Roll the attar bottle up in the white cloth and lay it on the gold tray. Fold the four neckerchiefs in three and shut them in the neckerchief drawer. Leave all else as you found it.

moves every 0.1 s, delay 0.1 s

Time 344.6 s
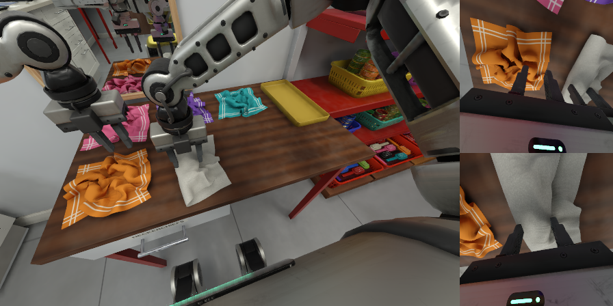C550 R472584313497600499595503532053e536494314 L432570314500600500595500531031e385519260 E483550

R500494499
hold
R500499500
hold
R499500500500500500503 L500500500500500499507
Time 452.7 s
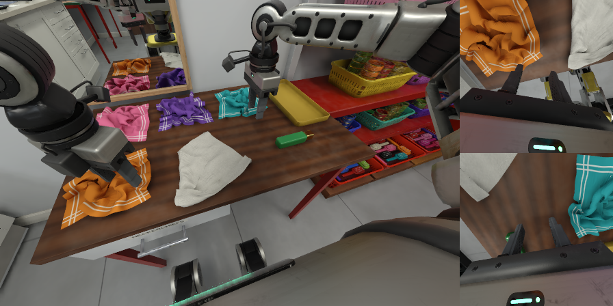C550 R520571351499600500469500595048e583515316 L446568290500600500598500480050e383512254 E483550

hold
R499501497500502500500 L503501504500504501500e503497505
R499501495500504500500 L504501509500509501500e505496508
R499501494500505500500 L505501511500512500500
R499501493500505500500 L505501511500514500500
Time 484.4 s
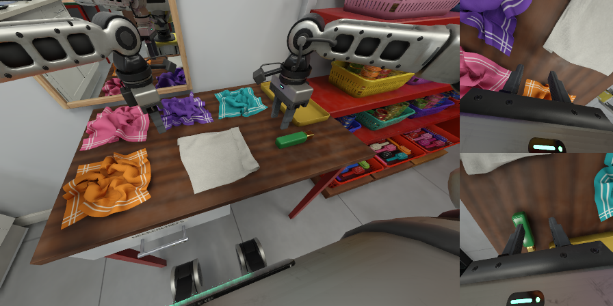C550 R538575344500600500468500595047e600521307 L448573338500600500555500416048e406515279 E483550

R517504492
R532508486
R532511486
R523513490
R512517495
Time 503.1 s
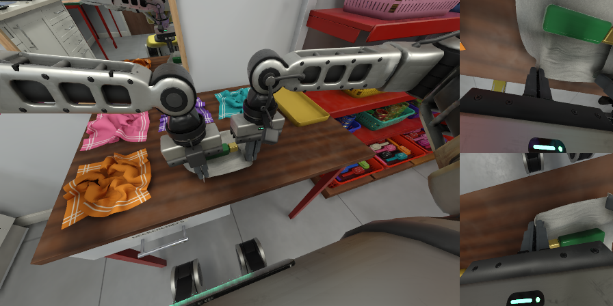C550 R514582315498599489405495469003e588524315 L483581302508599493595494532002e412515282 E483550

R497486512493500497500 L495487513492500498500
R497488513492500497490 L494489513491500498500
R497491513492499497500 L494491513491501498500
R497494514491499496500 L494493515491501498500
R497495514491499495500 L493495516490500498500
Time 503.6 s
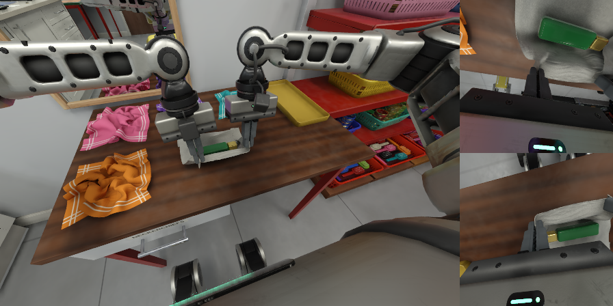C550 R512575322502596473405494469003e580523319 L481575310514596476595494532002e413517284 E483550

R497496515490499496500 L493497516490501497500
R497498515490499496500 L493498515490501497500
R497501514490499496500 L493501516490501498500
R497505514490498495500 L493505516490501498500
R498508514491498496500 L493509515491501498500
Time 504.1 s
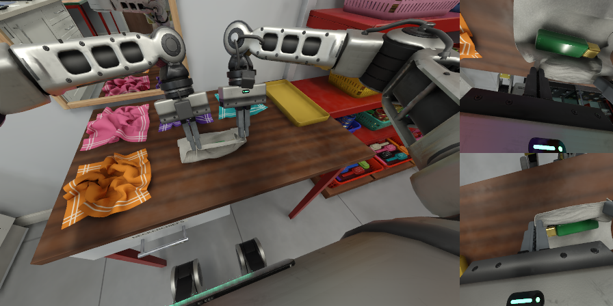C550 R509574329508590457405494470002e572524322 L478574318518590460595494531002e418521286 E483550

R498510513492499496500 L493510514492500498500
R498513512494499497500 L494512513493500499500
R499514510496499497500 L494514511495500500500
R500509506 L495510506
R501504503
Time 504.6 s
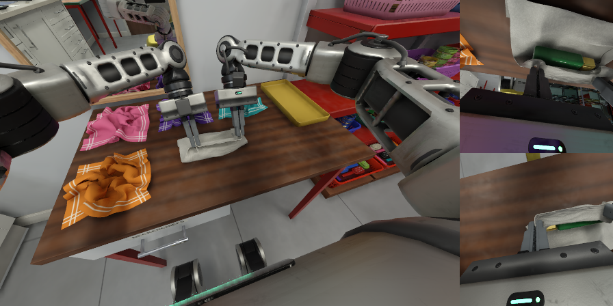C550 R507580335512584447405494469003e560529324 L476580324522583450595495532002e428528290 E483550

R502501501
hold
R502501501 L498502501
R501502504 L497503503
R501503506 L496504506
R500504507 L495504508
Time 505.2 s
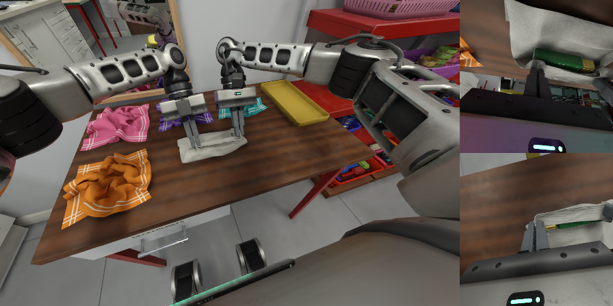C550 R507580336512584447405494469003e560529324 L476580325522584450595495532002e429528290 E483550

R500504508 L495505508500501501500
R500504508 L495505507
R500504507 L495505506500500501500
R501503505 L496504504
hold
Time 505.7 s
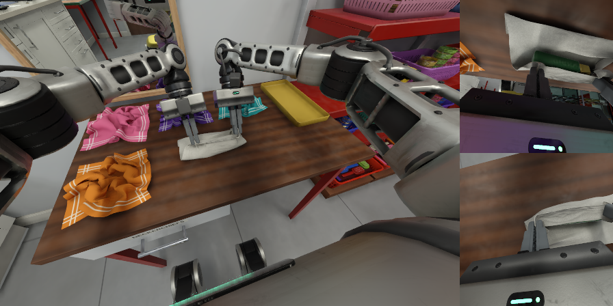C550 R506582339512584447405494469003e556530324 L475581329522583450595494532002e433530291 E483550

hold
hold
R502500501500499499510 L497502501500500501510
R502499501500499499513 L497501501500500501513
R500498501 L498499501
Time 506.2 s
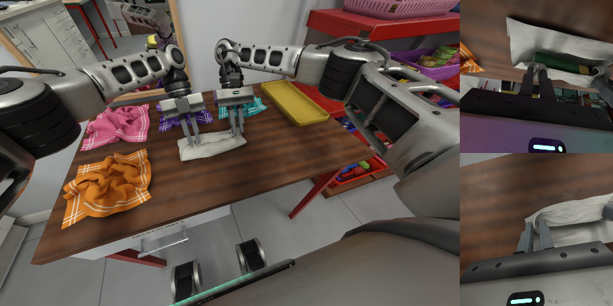C550 R507582340513584447405495469016e555530324 L474581329522583449595494532015e434530291 E483550

R499497502 L500497502
R498495504 L499496505
R498494507 L498495508
R496493511 L496493512
R495492514 L496493514
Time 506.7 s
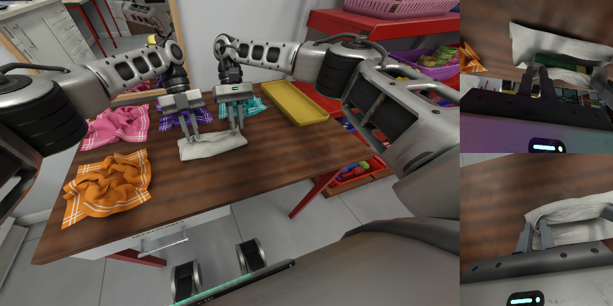C550 R505579343513584447405495468016e552528324 L473579333522584450595495532015e440529292 E483550

R496490513 L496492511e547500500
R497489510 L498493506e537500499
R498492505
R499497502
hold
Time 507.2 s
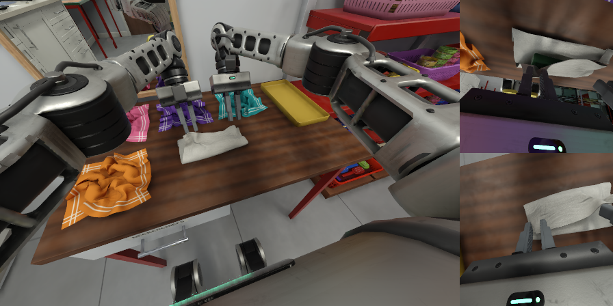C550 R504575347513584447405495468016e546527324 L472576336522584450595494532015e453529291 E483550

hold
hold
R500497500e501496500 L500496500e500496500
R500489500e501489500 L500489500e500489500
R500480500e501481500 L500480500e500481500
R500475500e501477500 L500475500e499477500
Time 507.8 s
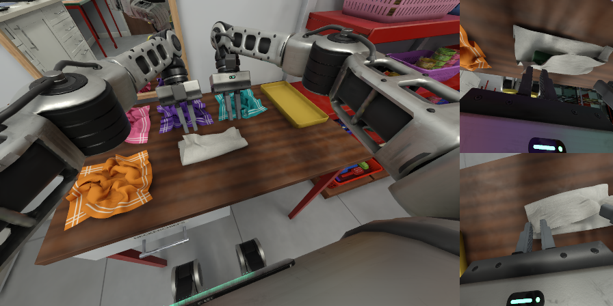C550 R504574348513584447405495468016e546527324 L472576336521584450595495532015e453530291 E483550

R500474500e501476500 L500474500e497476500
R500477500e501478500 L500477500e498478500
R500483500e501481500 L500483500e502481500
R500492500e500488500 L500492500e504489500
Le501496500
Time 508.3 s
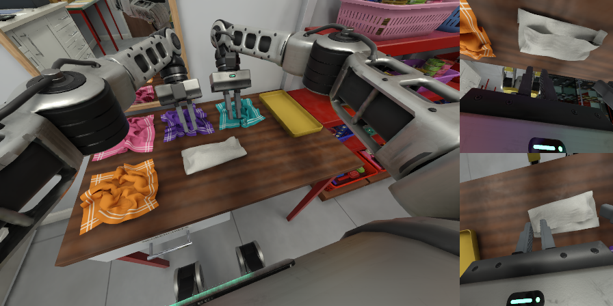C550 R504574348513584447405495468016e546527324 L472576336521584450595495532015e453529292 E483550

hold
hold
hold
R503499499502503499500 L502500500502503499518e478497501
R506500498505506498500e516491502 L503500499504505498522
R509500498507508497500e522488501 L503500497505507498500
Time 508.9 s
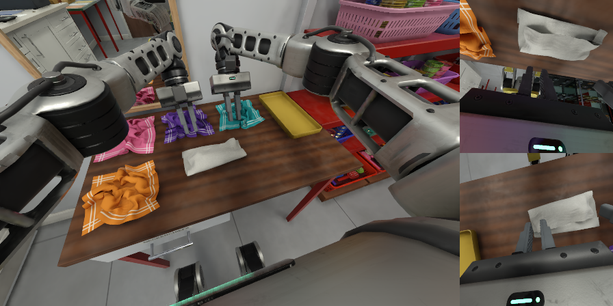C550 R504575347513584448405496470016e547526324 L472577336521584450595494530017e450529292 E483550

R511500497507510496500 L504500497506509498505
R512501497508511496500 L505501497507510497500
R512500497509512496500 L505501497507511497506
R513500497510512496500 L505501496508512497500
R514501497510513496500 L505501496508512498505
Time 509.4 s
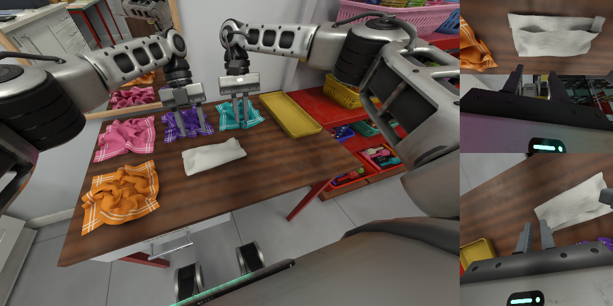C550 R511575346510591460401507490016e563521323 L475577334516589458599487510048e435526291 E483550

R514501497510514496500 L505501496508513498500
R514501497510514497500 L505502497507513498505
R513501497509514498500 L505502497507513497500
R512500497509514498515 L505502497507513497505
R511501497509514498500 L505502496506513498500
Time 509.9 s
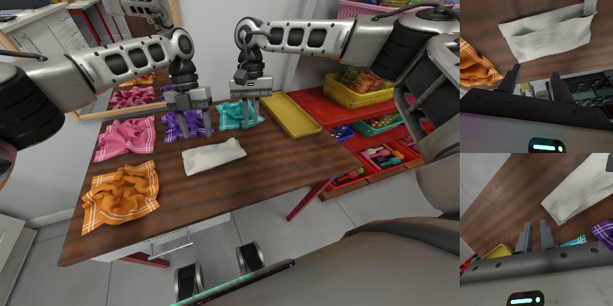C550 R517576344508596473402512515016e574519320 L477578332512593466598483487058e431525290 E483550

R510501498508513499511 L504502497506513498505
R509501499508514500500 L504502497506514498500
R509501498508515500500 L504503497507515498505
R510502498508516501500 L505503496507516498500
R510502498508517501505e518496490 L505504496506516498506
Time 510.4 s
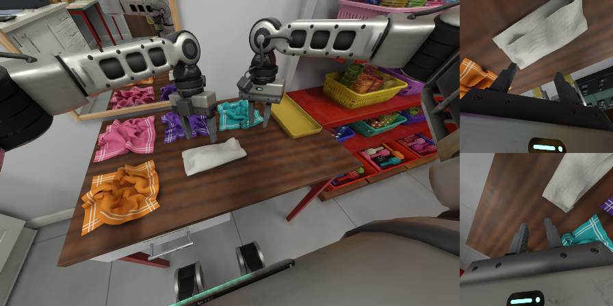C550 R523576343504599487410509542032e584517316 L479579330508597475590483460073e428525289 E483550

R509502498508517501500 L505504497506516498500
R509502498508517502503 L505505497507517498505
R509502498508518503500 L504505496507518499500
R509502498508518503504 L504505496506518500505
R508502498507517503500 L504506497505517500500e498499499
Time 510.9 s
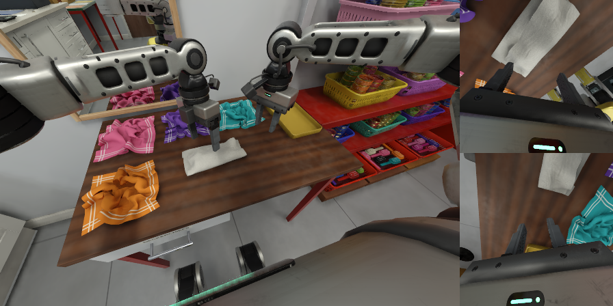C550 R528578342499600502427498569040e594517311 L482582328505599486572487432084e425525289 E483550

R508503498507516504503 L504506497505516500505e498497499
R508503498507516504500 L504506497505515500500
R507503498507515505500 L504507497505515500503
R506502499507513505500 L503507497504514500500
R506503499506512504504 L503508498504512501500
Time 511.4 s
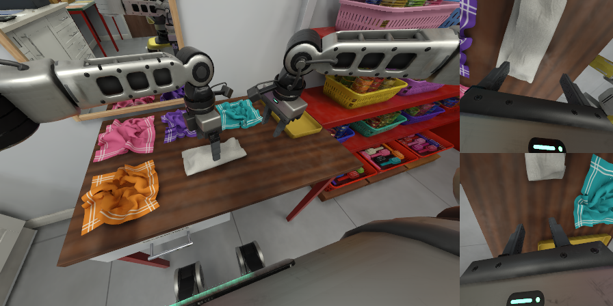C550 R532579341494598516452483586047e602519305 L484585327502600494549494413097e424525288 E483550

R505503499506510504500 L503508498503510501500
R504503499506508504500 L502509498502508501503
R503503499506506504500 L501509499502506500500
R501503500506504503500 L501509500502504500500
R500504500506502503500 L501511500
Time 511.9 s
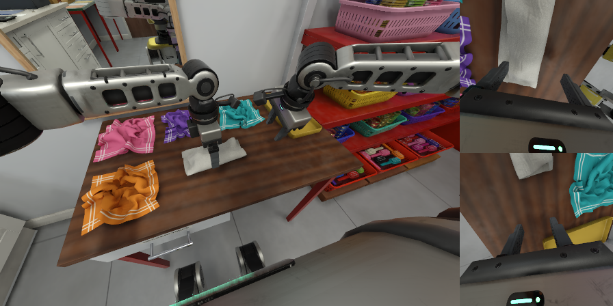C550 R534580340490595529469470590051e607521300 L485589326500600500533500406100e424527289 E483550

R499504499506500502500 L500514500
R498504499506500502500 L500517500
R496504499506500502500 L500520500
R495504499505500502500 L500520500
R495503498504500501500 L500517500
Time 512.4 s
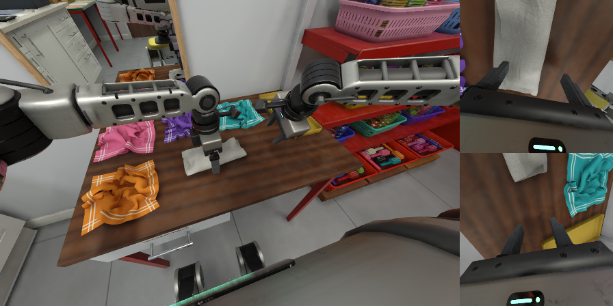C550 R533582340487591540472458586051e609523298 L485597326500600500532500405100e424531289 E483550

R497502498502500501500 L500511500
L500505500
hold
hold
hold
L500500500500500500494
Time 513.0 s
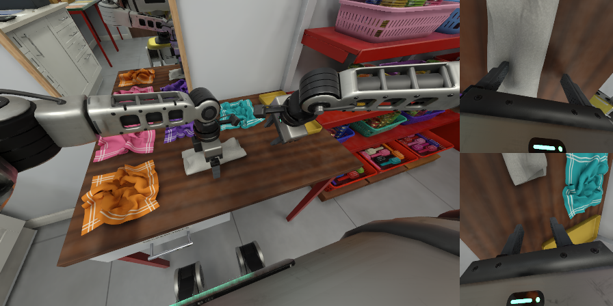C550 R532583339486589543473455585051e609524298 L486602326500600500532500405100e425534288 E483550

hold
hold
L500500499
L500500499500500500492
hold
L500500500500500500491
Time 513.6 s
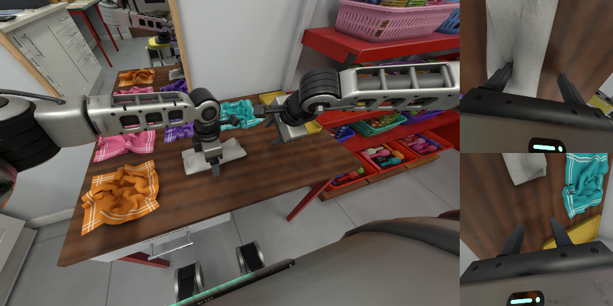C550 R532583339486589543473455585051e609524298 L486602325500600500532500405086e425534288 E483550

hold
L500500499500500500491e500497500
Le501495501
Re500498500 L501500499
hold
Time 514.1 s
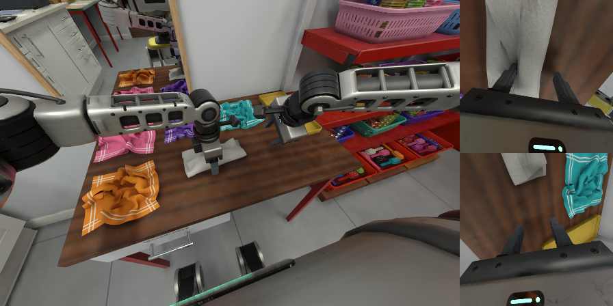C550 R532583339486589543473455585051e609524298 L486603325500600501532501405068e425533289 E483550

hold
L500500500500500500491
L500500500
L500500499500500500493
hold
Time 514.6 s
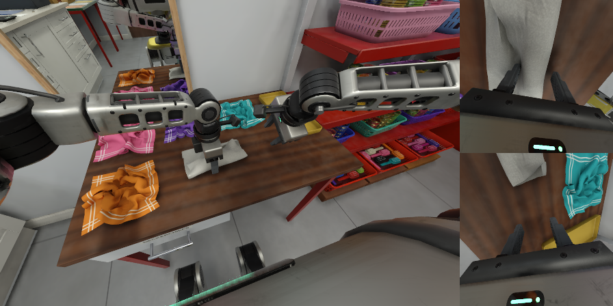C550 R532583339486589543473455585051e609523298 L486602325500600501532501405059e425533289 E483550

L500500499
L500500499499500500494
hold
L500500500500500500494
L500501500
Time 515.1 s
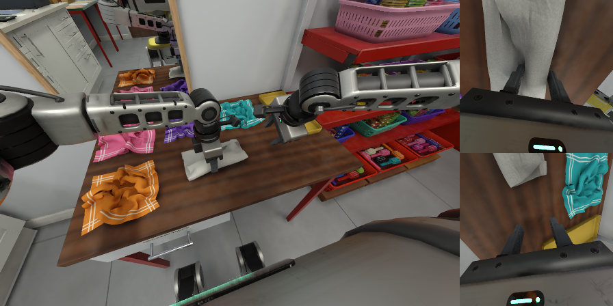C550 R532583339486589543473455585051e609523298 L486602325500600500532500405041e425533289 E483550

L500503499
hold
hold
hold
L500500500500500500494
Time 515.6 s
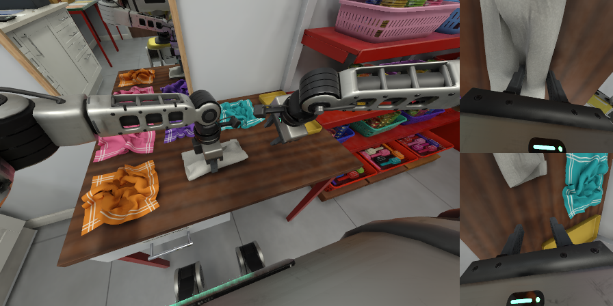C550 R532583339486589543473455585051e609523298 L486603324500600500532500405041e425533289 E483550

hold
hold
L500500500500500500494
hold
L500500500500500500494
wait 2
R492501495501500500500 L500498501497500499500
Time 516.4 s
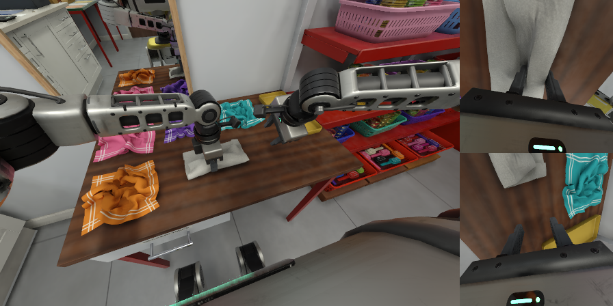C550 R532583339486589543473455585051e609523298 L486603324500600500532500405035e425533289 E483550

R483502490502500500500 L500496501493500498500
R477502486503500501500 L500494501490501496500
R476502485503500501500 L500493501489501496500
R476502484503500501500 L500493501489500496500
R475503486503500501500 L500494502489500496500
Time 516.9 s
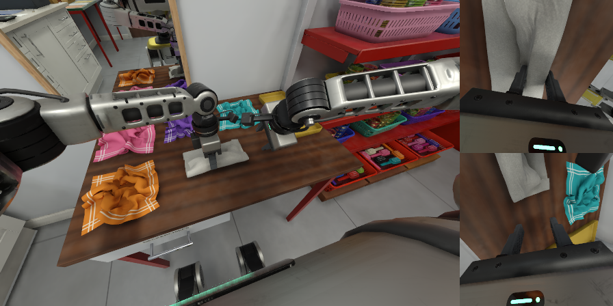C550 R522584333485587547473451583051e600523306 L486601325505599485531484406035e427535289 E483550

R474504487504500502500e473500520 L499495502489500496500
R473505487505500502500 L499496503488500496500
R472505487506500502500 L499497503487500496500
R472506487507500502500 L499497503487500496500
R475507488508500503500 L499498502488500496500
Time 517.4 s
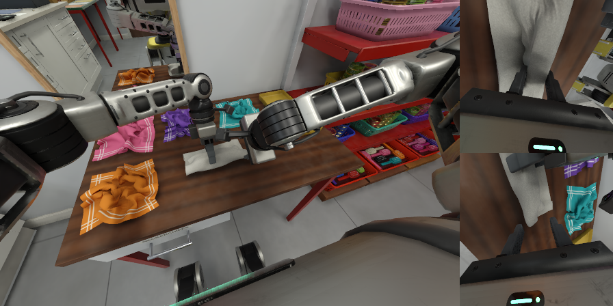C550 R510585327483583553475444579051e587523315 L485597326511593466529464411035e433537290 E483550

R478507490508500503500 L499497503490500496500
R483507493509500503500 L500498502493500497500
R487506495509500503500 L500499501495500499500e516499500
R491505498509499503500
R494505502510499503500
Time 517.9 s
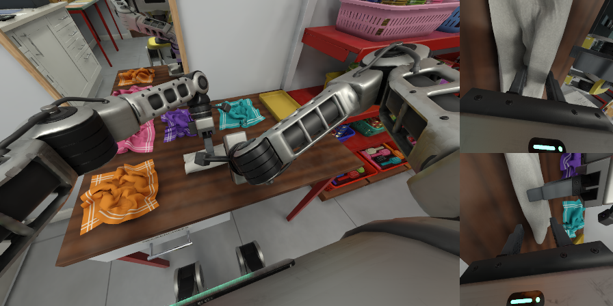C550 R499589322479573565478431569051e570531322 L485597327516585450526448419035e443540291 E483550

R494506504511500504500e486507503
R494505505511500504500e468480506
R494504506510500504500e451459505
R496502508509500503500e448457500
R500501506505501501500e469475498
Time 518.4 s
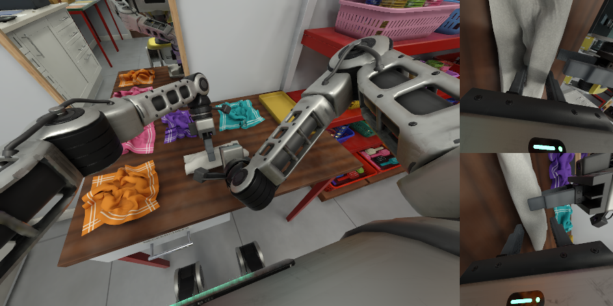C550 R495593325473555579483417553051e551521324 L485598327516585450527448419035e444540291 E483550

Re489492498
R501500500500500500500
hold
hold
R499503504
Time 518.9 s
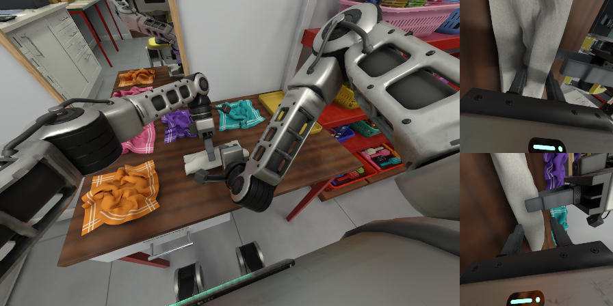C550 R495593326473553581484415550051e548519324 L485598327516585450527448419035e444540291 E483550

R497506509
R496508513e497499499
R496509513e493495499
R496507511e493495499 L500499500499500499500
R497505508500500500495e495497499
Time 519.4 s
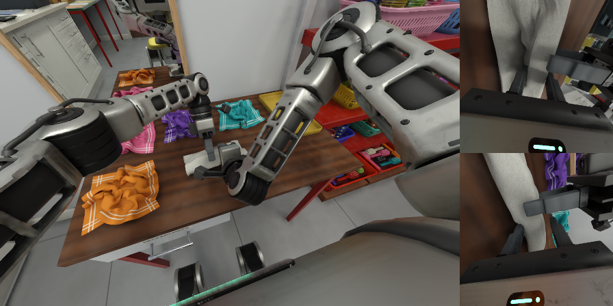C550 R494596330473553581484415550051e547519324 L485598327516585450527448419035e444540291 E483550

R499503504e496499499
R500502500500500500493e496501499
R500502499e497499500
R500501499
hold
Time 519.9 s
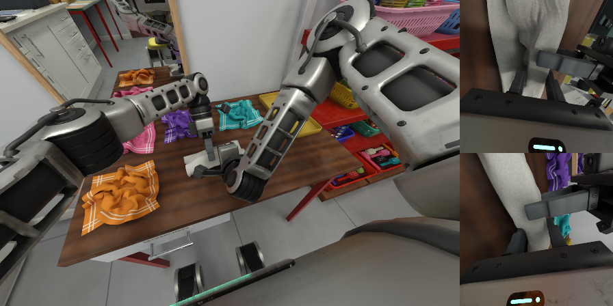C550 R493598332473553581484415550039e545518323 L485598327517585450526447419035e445540291 E483550

hold
hold
R500501500500500500494
hold
R500500500500500500494
hold
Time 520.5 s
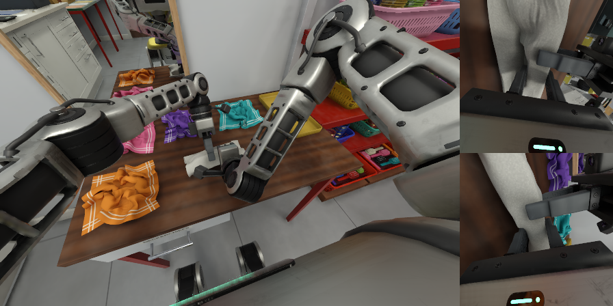C550 R493598332473553580484415551031e545518323 L485598327517585450526447419035e445540291 E483550

R500499501500500500494
hold
R500499501501501501494
hold
hold
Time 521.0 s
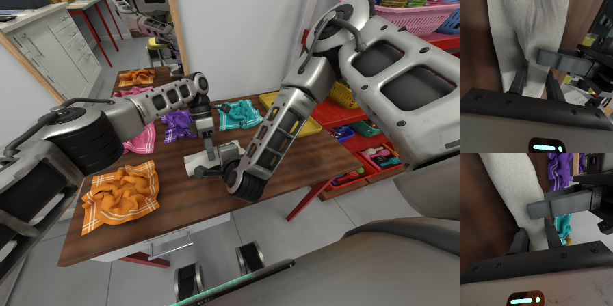C550 R493598332474553580483415550030e544518323 L485598327517585450526447419035e445540291 E483550

L500501499500500500511
hold
hold
hold
hold
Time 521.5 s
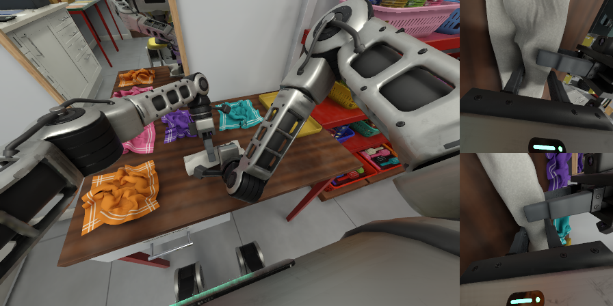C550 R493598332474553581484415550030e544518323 L485598327516585450526447419046e445540291 E483550

hold
L499493505501500500500
L497486509502500500500
L497482509503500501500
L496482506503500502500
L489482500505500502500
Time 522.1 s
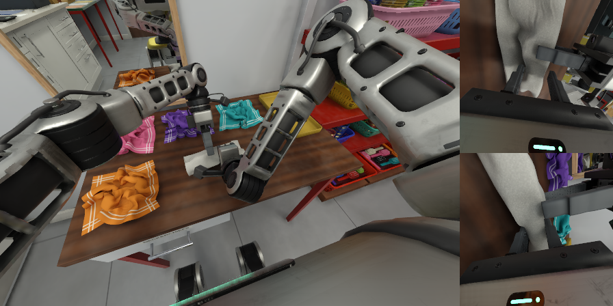C550 R493598332474553581484415550030e544518323 L484592330516587452527450418046e445537291 E483550

L481483493508500502500
L471485487511499503500e439483491
L466487484512500504500e440482485
L464490481512500504500
L465493480512500504500
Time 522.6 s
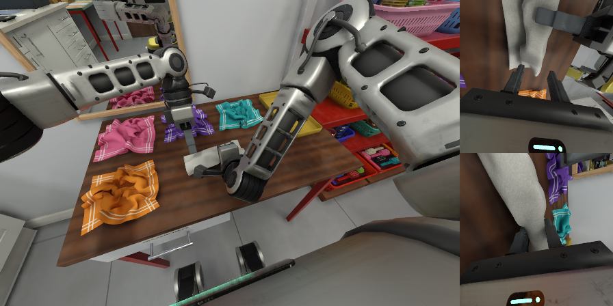C550 R493598332474553581484415550030e544518323 L471584325510594469530467410046e422529288 E483550

L466496478512500504500
L468497477512500504500
L476498480511501504500
R500500500499500500500 L486499486510501504500
R500500500497500499500 L494500491508500503500
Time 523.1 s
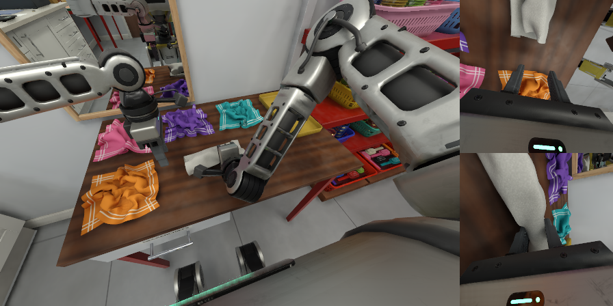C550 R493598332474553581484415550030e545518323 L455582315504600491531490405046e398525275 E483550

R500500500495500498500 L498500494507500502500
R500500499492500497500 L500500495506500502500
R500500499490500497500 L500501496506500502500
R500500499487499496500e515488498 L500501496505500502500
R500500499485500495500e523492500 L500501497505500502500
